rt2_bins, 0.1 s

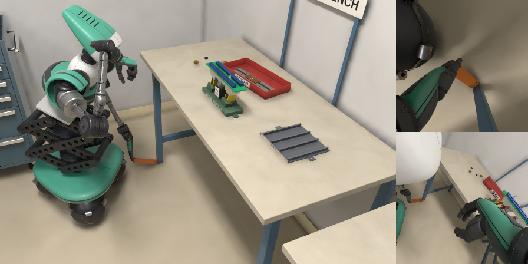R 413 -149 962, 1 0 -100, 51 86 1, 25, tips 15 27 125, 24 66 126, 6 66 126, -10 40 66, -21 39 60. L 276 351 159, 72 43 -54, 46 29 84, 30, tips 56 -104 74, 26 -144 97, 4 -153 102, -17 -145 97, -40 -123 85. Base. Camera 959 -1578 1750, -12 80 -58, 99 16 2

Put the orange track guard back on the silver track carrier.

0 128 128 128 128 128 128 189 128 128 128 128 128 128 128 128 128 128 128 128 128 128 128 129 129 131 128 128 128 216 128 128 128 128 128 128 128 128 128 128 128 128 128 128 128 128 128 128
